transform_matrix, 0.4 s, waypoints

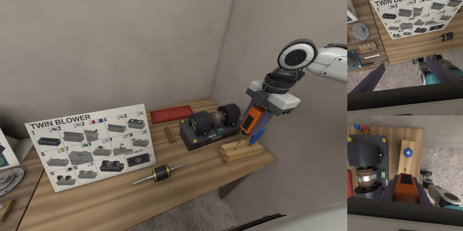R 375 -384 226, 0 0 -100, -100 0 0, 42. L 329 320 388, 0 0 -100, 0 -100 0, 128. Base. Camera 151 -21 562, 72 -19 -67, -25 -97 0
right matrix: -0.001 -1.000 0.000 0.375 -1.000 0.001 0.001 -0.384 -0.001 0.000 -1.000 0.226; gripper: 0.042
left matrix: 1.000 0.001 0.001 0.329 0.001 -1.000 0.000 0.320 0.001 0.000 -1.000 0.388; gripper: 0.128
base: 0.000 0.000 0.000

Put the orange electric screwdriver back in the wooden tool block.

right matrix: 0.013 -1.000 -0.002 0.375 -1.000 -0.013 0.003 -0.384 -0.004 0.002 -1.000 0.214; gripper: 0.032
left matrix: 1.000 0.001 0.001 0.329 0.001 -1.000 -0.001 0.320 0.001 0.001 -1.000 0.388
